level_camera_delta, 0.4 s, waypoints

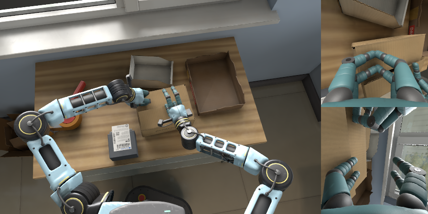R 44 987 419, -31 36 88, -12 -93 35, 77, tips 19 -45 132, 19 48 131, -19 48 131, -19 -44 131. L -73 1040 431, 35 91 22, 92 -38 8, 0, tips 19 6 128, 19 -3 127, -19 0 121, -19 8 128. Base. Camera 1156, 0 93 36, 100 0 0

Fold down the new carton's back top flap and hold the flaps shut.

R501508501517497506505t500495499i500500500m500500500r500497500 L498504501500500501500t500501501i500499501m500491506r500500502 B500500500
